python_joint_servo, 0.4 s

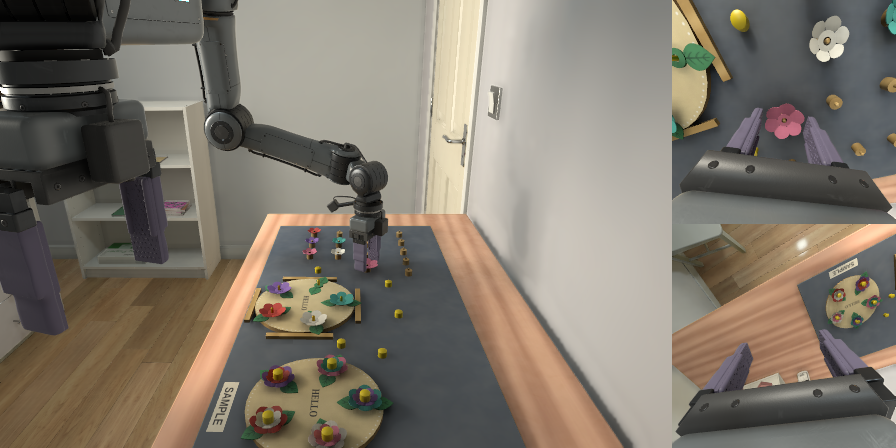R joints -24 102 9 126 -72 0 130, 326 -430 374, 0 0 -100, 0 100 0, 94. L joints -9 7 9 86 -34 -76 11, 355 306 41, 0 0 -100, 25 97 0, 58. Torso joints 747. Base. Camera 580 -662 530, -28 89 -37, 96 29 -1
right.servo_j([-0.413, 1.780, 0.161, 2.203, -1.249, 0.004, 2.264])
right.gripper.move(0.094)
left.servo_j([-0.151, 0.119, 0.149, 1.498, -0.593, -1.326, 0.194])
left.gripper.move(0.058)
torso.move(0.747)
base.move(0.000, 0.000, 0.000)

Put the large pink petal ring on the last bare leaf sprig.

left.servo_j([-0.150, 0.120, 0.148, 1.494, -0.591, -1.322, 0.193])
left.gripper.move(0.048)
